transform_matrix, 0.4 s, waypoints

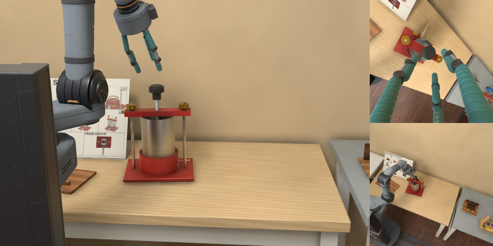R 532 -222 383, 38 -21 -90, 91 -11 41, 66. Base. Camera -1083 -497 723, 95 10 -31, 10 -100 -1
matrix: 0.182 0.906 0.383 0.532 0.972 -0.108 -0.207 -0.222 -0.146 0.410 -0.900 0.383; gripper: 0.066
base: 0.000 0.000 0.000

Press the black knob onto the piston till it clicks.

done
